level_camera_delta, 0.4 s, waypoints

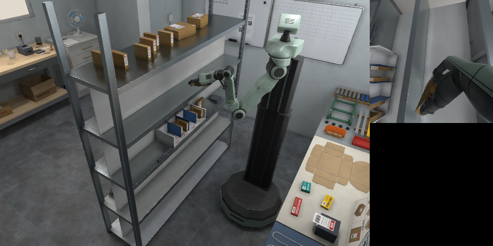R 123 928 1778, -25 67 69, -96 -10 -26, 78, tips 14 -2 149, 27 50 77, 5 139 148, -13 45 71. Base. Camera 1440, 0 58 81, 100 -1 0

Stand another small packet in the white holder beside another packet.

R518581511461516506485t499511501i500499501m500490503r500500501 B501500500
